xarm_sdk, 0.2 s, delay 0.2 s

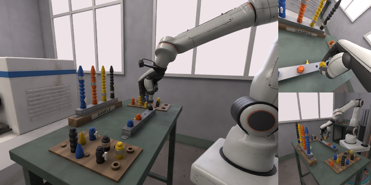R 474 124 912, 0 -2 -100, 96 -27 0, 9, tips 22 44 176, 23 86 178, 9 63 89, -15 60 80, -31 59 73. Base. Camera -11 609 1108, 73 -65 -20, -66 -75 1
arm.set_servo_cartesian([474.2, 124.2, 912.4, 179.8, 1.1, 74.3])
arm.set_gripper_position(56)
arm.move_thumb(21.6, 44.0, 176.2)
arm.move_index(22.8, 85.5, 177.8)
arm.move_middle(9.3, 63.0, 89.0)
arm.move_ring(-14.6, 60.1, 79.9)
arm.move_little(-31.2, 59.2, 72.6)
base.move(0.0, 0.0, 0.0)

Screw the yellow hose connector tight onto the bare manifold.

arm.set_servo_cartesian([476.2, 130.4, 909.2, 180.2, 0.2, 75.5])
arm.set_gripper_position(0)
arm.move_thumb(23.6, 61.1, 171.5)
arm.move_index(25.2, 68.5, 172.3)
arm.move_middle(9.2, 63.1, 88.9)
arm.move_ring(-14.9, 60.5, 79.4)
arm.move_little(-30.0, 58.3, 73.2)
base.move(-0.1, -0.2, 0.0)
